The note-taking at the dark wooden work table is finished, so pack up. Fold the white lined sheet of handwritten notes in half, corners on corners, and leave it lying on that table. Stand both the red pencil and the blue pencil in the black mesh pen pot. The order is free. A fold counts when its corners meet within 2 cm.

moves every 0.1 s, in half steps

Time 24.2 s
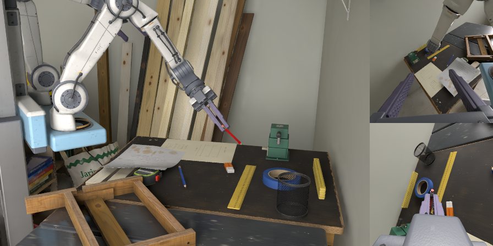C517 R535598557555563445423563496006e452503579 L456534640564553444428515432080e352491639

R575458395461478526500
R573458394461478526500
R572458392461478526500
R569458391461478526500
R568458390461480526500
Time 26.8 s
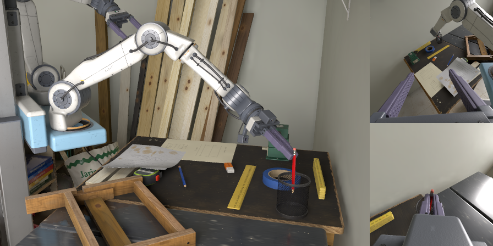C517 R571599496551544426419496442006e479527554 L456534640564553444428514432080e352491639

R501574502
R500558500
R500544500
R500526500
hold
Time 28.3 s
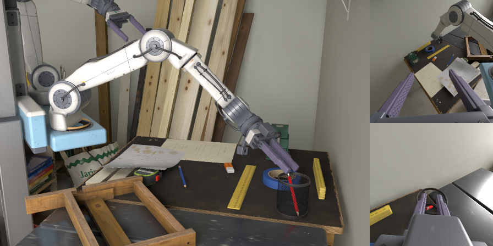C517 R571605497552545427419496441022e482532554 L456534640564553444428514432080e352491639

R481434515524494491500
R476452520536494488500
R473478523544494486500
R472498526549492487500
R470506527549492487500
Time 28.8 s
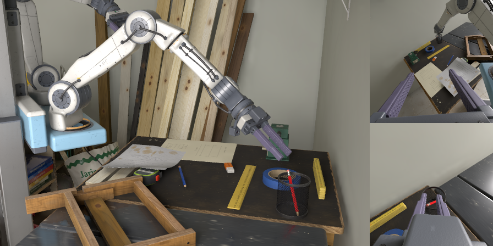C517 R566598501559557443423519439022e472519552 L456534640564553444428514432080e352491639

R469508529550492488500
R468510532550494490500
R469512534553496491500
R469512534551496492500
R471512529543496493500
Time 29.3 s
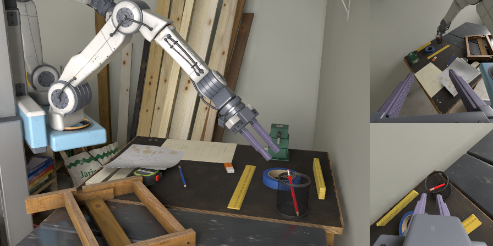C517 R560600508565569468427545448022e464512548 L456534640564553444428514432080e352491639

R473512523534498498500
R476512520528498498500
R476512515524500500500
R473512517529500502500
R464514523537500503500
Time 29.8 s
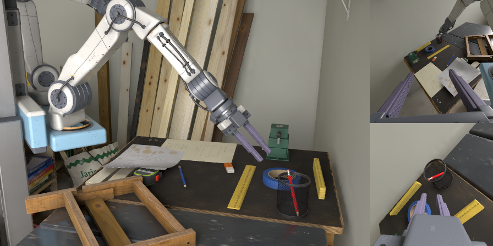C517 R555603511566573483428555458022e460510545 L456534640564553444428514432080e352491639

R453518528545500506500
R448522530549500506500
R444522532551500510500
R442524533551500510500
R441522534550500512500
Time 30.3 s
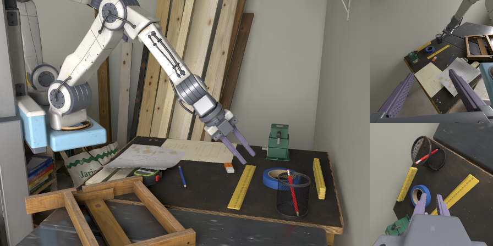C517 R544607518562578508425562478022e457509540 L456534640564553444428514432080e352491639

R438522533549500515500
R437522531548500518500
R437520531547502520500
R435520532546502523500
R434520533545500526500
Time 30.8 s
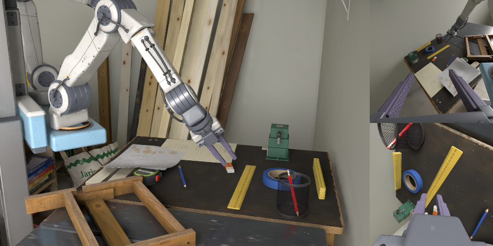C517 R532611524552578534417556499022e455511534 L456534640564553444428514432080e352491639

R434520533544500528500
R433518531544500528500
R431518532542500529500
R430518530541500532500
R430516530538500535500
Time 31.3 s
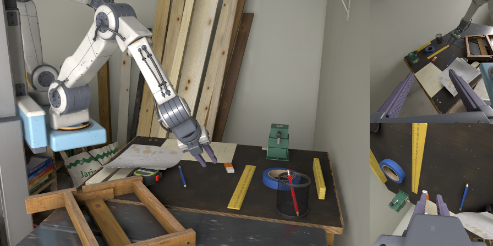C517 R518615530536574556407536512022e455515528 L456534640564553444428514432080e352491639

R430516530538500535500
R429516528536498536500
R429520528534498537500
R438530528531498534500
R450546530527498530500
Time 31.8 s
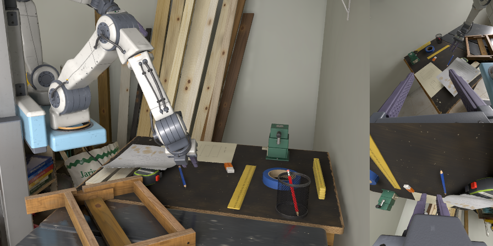C517 R504619536518565574402508517022e457521522 L456534640564553444428515432080e352491639

R465554529518498520500
R480554524510500513500
R490542516
hold
hold
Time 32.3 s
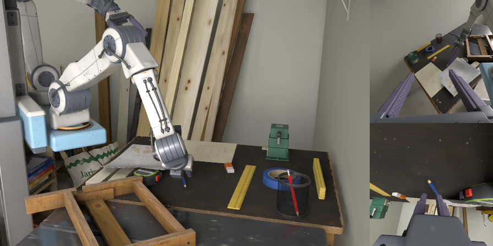C517 R501628540513562578402500517022e461528519 L456534640564553444428515432080e352491639

hold
R501500502
hold
hold
R500500500500500500515
R500502500
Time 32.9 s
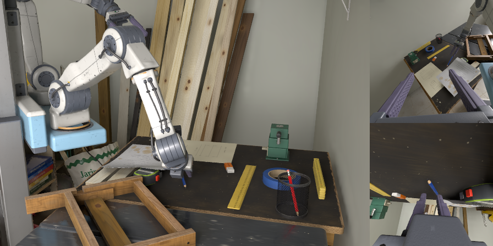C517 R501628540513562578402500517036e462528519 L456534640564553444428514432080e352491639

R502508499
R502512499
R502514499
R502514499
R502514499
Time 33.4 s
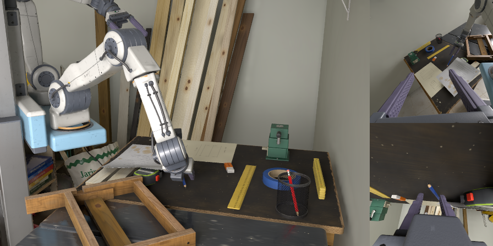C517 R501631540513562578402499517037e462530518 L456534640564553444428514432080e352491639

R501514497
R500516500
R500516500
R500514500
R500514500
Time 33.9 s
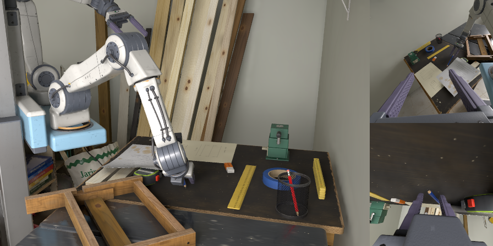C517 R501633540513562578402500517037e463532517 L456534640564553444428515432080e352491639

R500514500
R500500500
hold
hold
hold
hold
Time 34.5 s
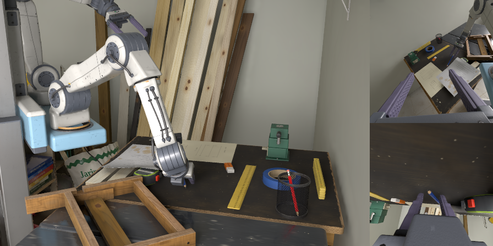C517 R501633540513561578402500517037e463532517 L456534640564553444428514432080e352491639

hold
R500500500500500500463
hold
hold
hold
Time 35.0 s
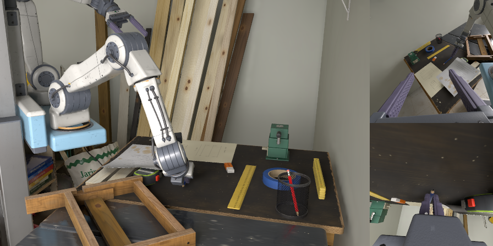C517 R501633540514561578402500517006e463532517 L456534640564553444428515432080e352491639

hold
hold
R501480497
R505456496498498496500
R519426489492496486500
R533412481487492475500
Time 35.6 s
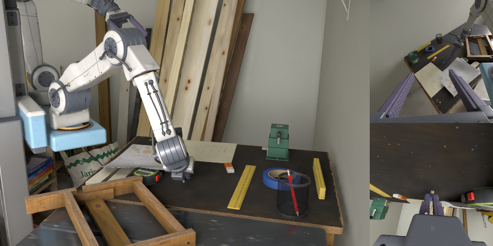C517 R502628539514562577401502517006e462528519 L456534640564553444428514432080e352491639

R547416474482488466500
R554426469480486461500
R559436464477486460500
R559440464476486458500
R560442464475486459500
